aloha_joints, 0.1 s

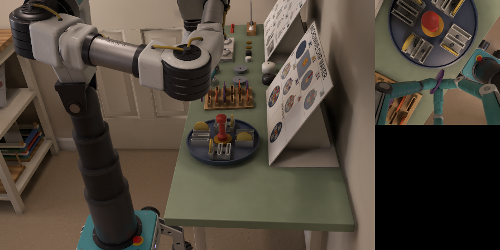R joints 81 23 -82 111 -97 96 87, 376 32 1010, 1 1 -100, -100 1 -1, 2, tips 0 -8 200, 5 5 199, -6 5 199. Torso joints 430. Base. Camera 498 -1119 1680, -12 81 -57, 99 9 -9
[1.411, 0.405, -1.431, 1.938, -1.700, 1.683, 1.522, 0.01, 0.000, -0.008, 0.200, 0.005, 0.005, 0.199, -0.006, 0.005, 0.199, 0.430, 0.000, 0.000, 0.000]

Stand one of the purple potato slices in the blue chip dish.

[1.417, 0.582, -1.409, 1.987, -1.676, 1.691, 1.415, 0.00, 0.000, -0.001, 0.197, 0.001, -0.001, 0.197, -0.001, 0.001, 0.197, 0.430, 0.000, 0.000, 0.000]
